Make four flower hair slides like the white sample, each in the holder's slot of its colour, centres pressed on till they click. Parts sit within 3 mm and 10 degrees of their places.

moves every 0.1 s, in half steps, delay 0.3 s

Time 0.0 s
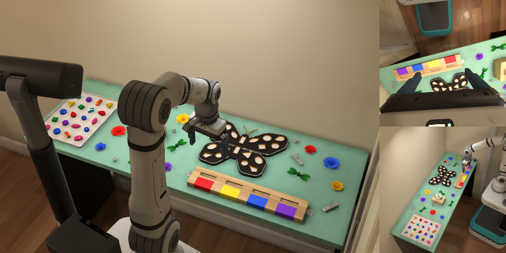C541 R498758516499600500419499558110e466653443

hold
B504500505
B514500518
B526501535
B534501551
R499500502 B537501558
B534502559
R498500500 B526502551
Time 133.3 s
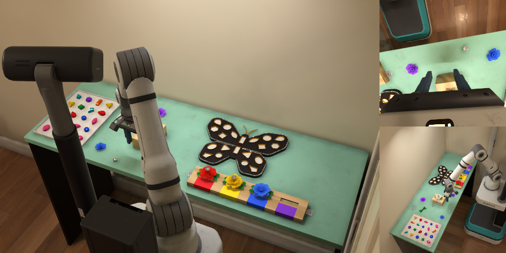C541 R432795564500600500414500551053e453670504

R401508549502494502500
R404516545502494500500
R419532537
R441544529500498502500
R467544516500498502500
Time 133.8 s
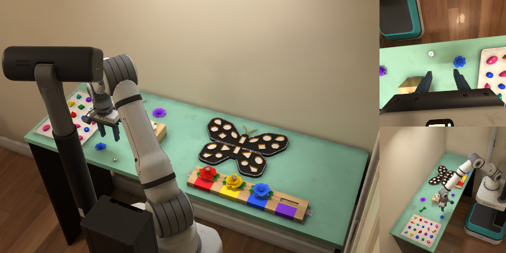C541 R402797577500600500411500545053e439680512

R487534505
R498522502
R500512502
R502506500
hold
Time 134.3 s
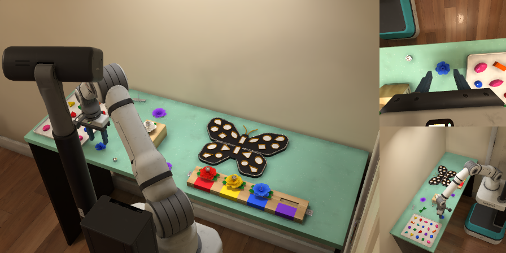C541 R391806582500600500410501543053e430692519

hold
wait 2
R500510498
R500520496
R500526496
R500522498
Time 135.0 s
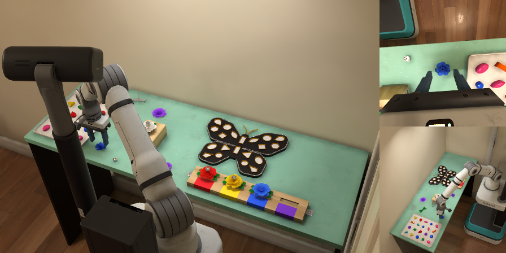C541 R392808582500600500410500543053e430692520

R500516498
R500512498
hold
hold
R500498500500500500477
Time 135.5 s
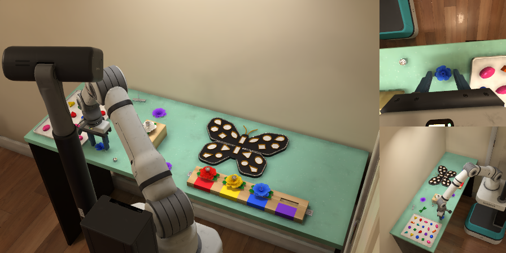C541 R392813582500600500410500543053e429695521

hold
hold
R500500500
hold
hold
hold
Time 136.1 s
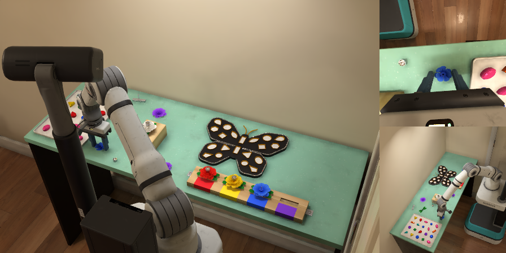C541 R391814582500600500410500543047e429695521

hold
R504484498
R515466492
R546456479
R577456466
R596466455
R601476451
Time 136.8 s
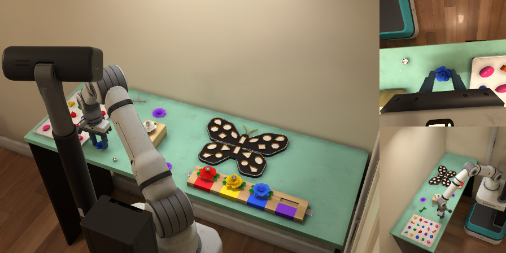C541 R393810581500600500410500543040e430693520

R603484451
R603486451
R603486451
R603486451
R605486450
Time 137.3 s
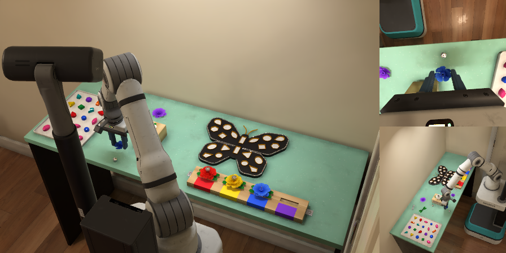C541 R414803572500600500410500543040e444678512

R605486450
R604486453
R604486453
R603486451
R605486450
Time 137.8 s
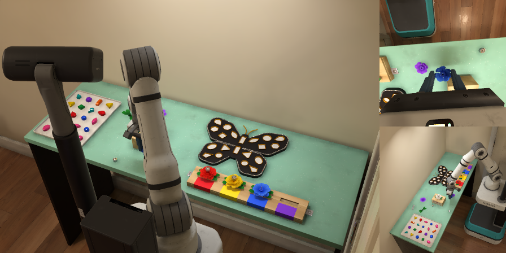C541 R444799558500600500410499543040e458668502

R606486452
R605486452
R603486451498502498500
R603486451
R606486452
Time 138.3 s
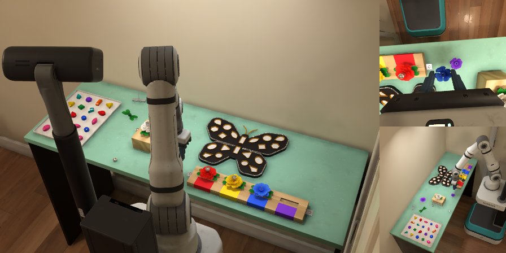C541 R472796545499600500410499543040e472661492

R607486452
R606486452
R606486452
R606486452
R607488452
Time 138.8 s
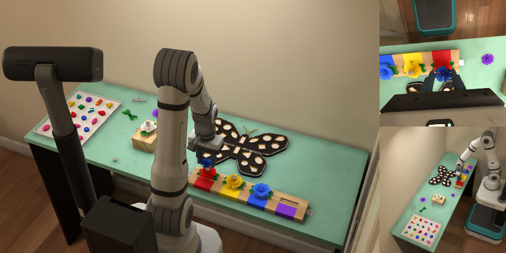C541 R499792533499600500410499544040e482658482

R607492452
R604498453
R592516460
R573534468
R544542483
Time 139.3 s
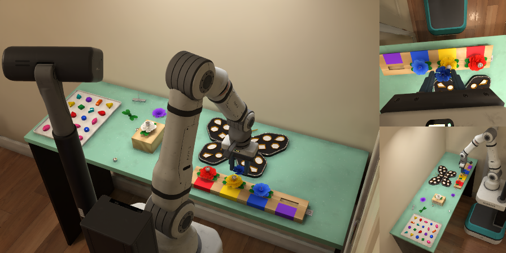C541 R524789522499600500410499544040e491658475

R519536494
R504526500
R500516500
hold
hold
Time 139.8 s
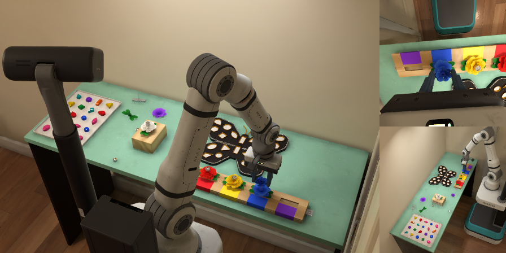C541 R542796514500600500410500544040e503662478

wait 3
R500502500
R502504500
R502506502
R500506500
R500506500
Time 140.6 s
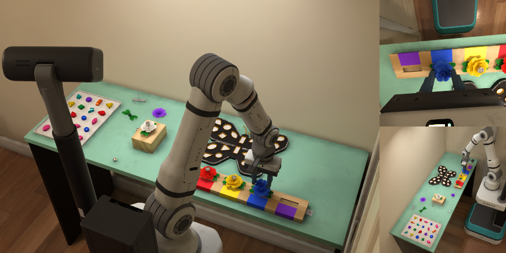C541 R542799514500600500410500544040e504663480

R500508500
R500510500
R500512500
R500512500
R500510500
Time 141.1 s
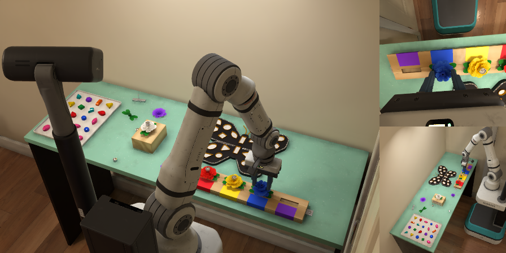C541 R543801514500600500410500544040e506663481

R500508500
hold
hold
hold
R500500500500500500510
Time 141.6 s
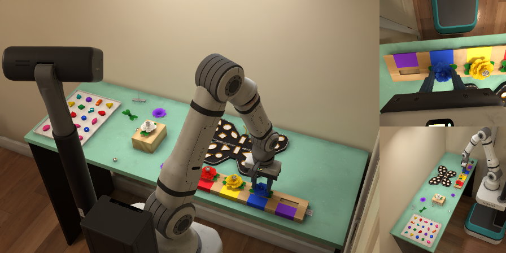C541 R543803514500600500410500544040e507665482

R500500500500500500509
hold
hold
hold
hold
R498482500
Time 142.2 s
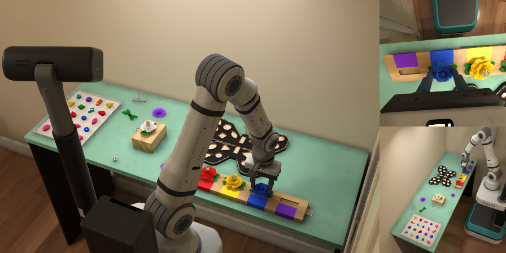C541 R543804514500600500410500544049e508665483

R492466503
R463456514
R432462525500500500478
R409474536
R402488539
R398498541
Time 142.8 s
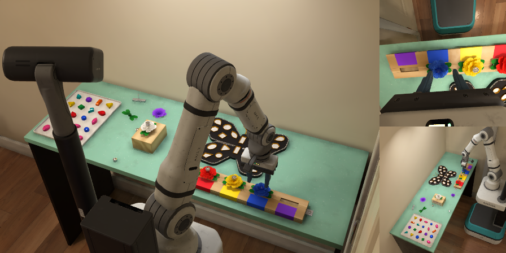C541 R538797516500600500410500544049e502662480

R398502541
R396502539
R396502541
R396502541
R398502541
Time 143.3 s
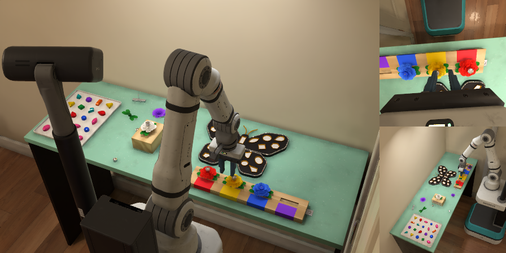C541 R512795525501600499410501544027e488658481

R398502541
R396502541
R396502541
R396502541
R396502541
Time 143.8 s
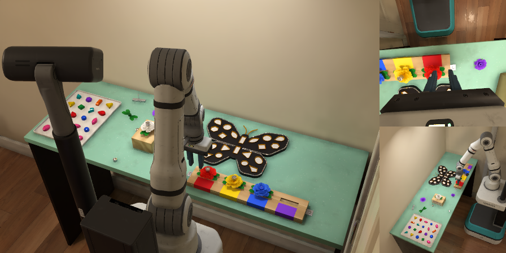C541 R485795536501600499410501544027e478659485

R396504541
R398504541
R398502543
R396502541502500502500
R396504541
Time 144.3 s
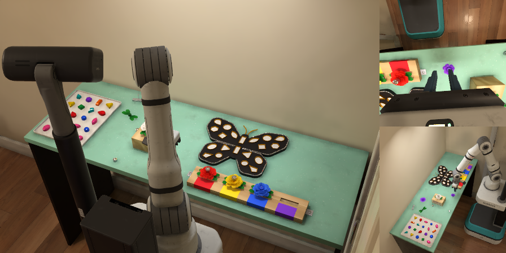C541 R457795546501600499410501544027e466661492

R396504541
R396504543
R398508541500498502500
R402518539
R419532533500500502500
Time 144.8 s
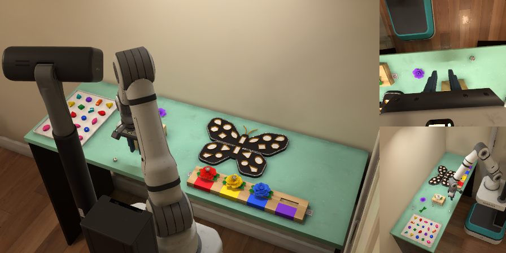C541 R430796556501600500410501544027e453666499

R440544525
R467542514
R487534505
R496522502
R500514500
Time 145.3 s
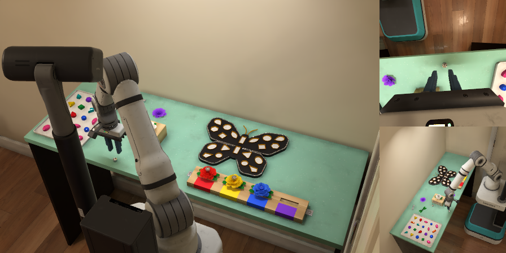C541 R410803564501600500410501543027e441676508

hold
hold
hold
hold
hold
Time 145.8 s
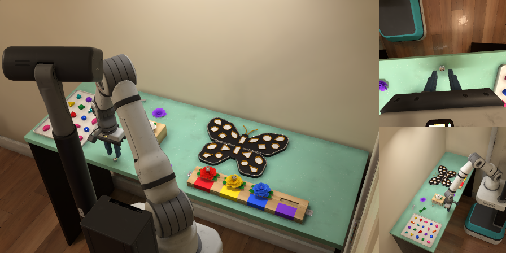C541 R409808565500600500410500543027e438679511

R500508496
R499518492
R499524492
R500522496
R500518498
R500512498
hold
